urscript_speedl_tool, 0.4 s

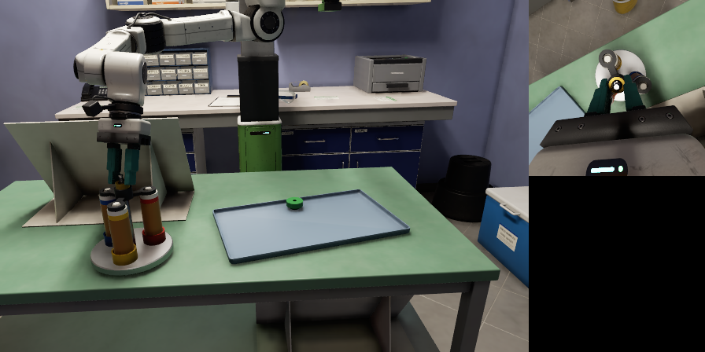R -302 289 745, -7 93 -36, -98 0 21, 27. Base. Camera 470, -1 36 93, 100 2 0

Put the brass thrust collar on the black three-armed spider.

speedl(in_tool([0.000, 0.000, -0.001, 0.00, -0.01, 0.00]), a=5)
rq_move(156)
set_base([0.000, 0.000, 0.000])
